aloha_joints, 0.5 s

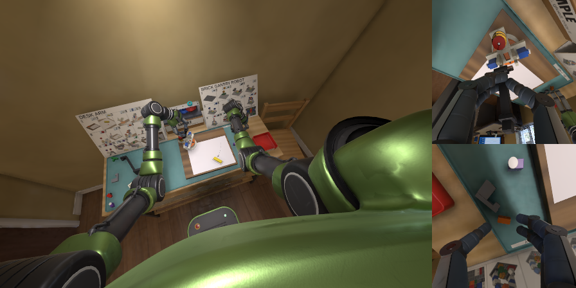R joints 8 27 62 -39 -97 -80, 599 -367 57, 1 0 -100, 35 94 0, 42, tips 0 -30 145, 12 29 146, -12 29 147. L joints -12 29 76 40 -82 145, 619 -4 181, -22 -21 -95, 56 -83 5, 1, tips 0 11 144, 12 -2 142, -12 -12 146. Torso joints 761. Base. Camera 99 -23 890, 47 -16 -87, -33 -94 0
[-0.214, 0.514, 1.333, 0.697, -1.436, 2.535, 0.00, 0.000, 0.011, 0.144, 0.012, -0.002, 0.142, -0.012, -0.012, 0.146, 0.144, 0.467, 1.088, -0.689, -1.685, -1.392, 0.33, 0.000, -0.030, 0.145, 0.012, 0.029, 0.146, -0.012, 0.029, 0.147, 0.761, 0.000, 0.000, 0.000]

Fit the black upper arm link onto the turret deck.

[-0.214, 0.558, 1.182, 0.744, -1.369, 2.557, 0.00, 0.000, 0.004, 0.141, 0.012, -0.004, 0.144, -0.012, 0.003, 0.139, 0.144, 0.467, 1.088, -0.688, -1.685, -1.393, 0.33, 0.000, -0.030, 0.145, 0.012, 0.029, 0.146, -0.012, 0.029, 0.147, 0.761, 0.000, 0.000, 0.000]
